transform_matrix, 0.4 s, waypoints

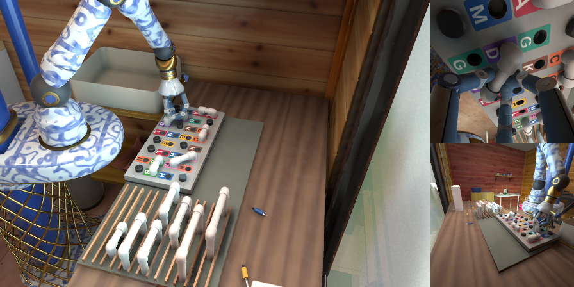R 395 191 74, 12 -21 -97, 47 -85 25, 11, tips 0 -19 144, 6 9 141, -4 9 141. Base. Camera 540 -948 920, 0 76 -65, 100 0 1
matrix: 0.875 0.468 0.121 0.395 0.483 -0.849 -0.214 0.191 0.002 0.246 -0.969 0.074; gripper: 0.011; thumb: 0.000 -0.019 0.144; index: 0.006 0.009 0.141; middle: -0.004 0.009 0.141
base: 0.000 0.000 0.000

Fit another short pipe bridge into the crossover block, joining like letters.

matrix: 0.876 0.467 0.119 0.395 0.482 -0.850 -0.214 0.191 0.001 0.244 -0.970 0.060; gripper: 0.017; thumb: 0.000 0.008 0.128; index: -0.017 -0.008 0.121; middle: 0.018 -0.009 0.120
